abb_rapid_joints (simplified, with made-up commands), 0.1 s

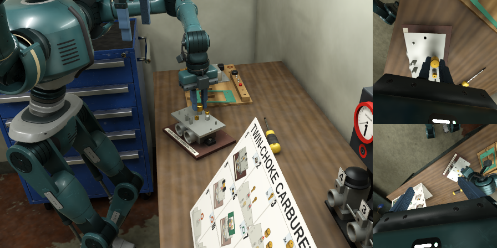R joints 148 31 -115 92 -42 98 -127, 390 -148 411, 0 0 -100, 0 100 0, 110. L joints 94 18 -100 86 -86 82 -165, 484 41 102, 0 1 -100, 79 61 1, 21. Torso joints 419. Base. Camera 738 -925 674, -25 80 -54, 96 26 -5
T_ROB_R: MoveAbsJ [148.1,31.5,-115.4,92.5,-42.4,98.2,-126.9], v10, fine, tool0;
T_ROB_R: g_MoveTo 110.0;
T_ROB_L: MoveAbsJ [94.1,17.7,-99.8,85.6,-85.7,82.5,-165.2], v10, fine, tool0;
T_ROB_L: g_MoveTo 21.4;
Set_torso [418.5];
Set_base [0.0,0.0,0.0];

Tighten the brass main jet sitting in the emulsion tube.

T_ROB_L: g_MoveTo 36.4;
Set_base [-0.2,0.2,0.0];
